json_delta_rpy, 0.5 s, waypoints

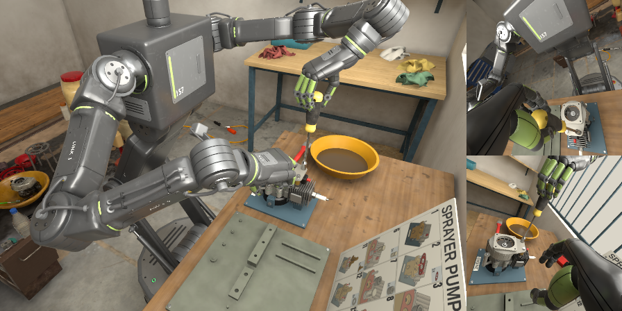R 435 -182 1041, -2 34 -94, 49 82 28, 46, tips 15 16 124, 24 77 126, 6 77 125, -10 40 66, -21 39 59. L 456 16 1149, -1 -2 -100, 89 46 -2, 24, tips 17 -27 124, 23 -64 125, 4 -67 125, -13 -59 122, -28 -61 110. Base. Camera 604 -639 1476, -40 70 -60, 87 48 -2

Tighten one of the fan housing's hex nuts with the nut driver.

{"right": {"position": {"x": -0.2, "y": -0.3, "z": -0.3}, "rotation": {"roll": 0.1, "pitch": 0.0, "yaw": 0.0}, "grip": 0.49, "thumb": {"thumb_x": 0.0, "thumb_y": 0.1, "thumb_z": 0.0}, "index": {"index_x": -0.1, "index_y": 0.8, "index_z": 0.0}, "middle": {"middle_x": 0.0, "middle_y": -0.1, "middle_z": 0.0}, "ring": {"ring_x": 0.0, "ring_y": 0.0, "ring_z": -0.5}, "little": {"little_x": 0.2, "little_y": 0.1, "little_z": 0.0}}, "left": {"position": {"x": 0.1, "y": -1.4, "z": 0.1}, "rotation": {"roll": 0.3, "pitch": -0.1, "yaw": 0.1}, "grip": 0.33, "thumb": {"thumb_x": 0.2, "thumb_y": 4.5, "thumb_z": 0.3}, "index": {"index_x": 0.1, "index_y": -4.8, "index_z": 0.1}, "middle": {"middle_x": -0.5, "middle_y": -4.3, "middle_z": 0.1}, "ring": {"ring_x": 0.0, "ring_y": -5.0, "ring_z": 0.0}, "little": {"little_x": 0.0, "little_y": -5.0, "little_z": 0.0}}, "base": {"forward": 0.3, "left": -0.1, "turn_left": 0.0}}
